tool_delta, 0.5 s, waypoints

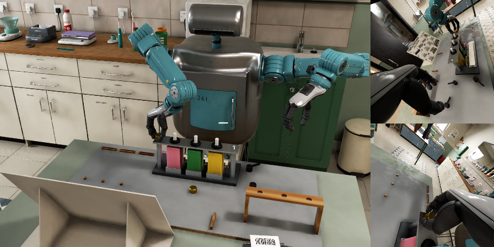R -98 673 1191, -1 100 0, -74 0 67, 19, tips 22 31 123, 25 61 125, 6 68 126. L 358 580 1102, 0 100 0, 86 0 51, 43, tips 15 -18 124, 24 -76 125, 6 -76 125. Base. Camera 834, 0 46 89, 100 0 0

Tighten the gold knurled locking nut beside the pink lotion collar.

R496501500501500387515t493492502i499510501m500503500 L500500501500500500499t500500500i500500500m500500500 B500500500
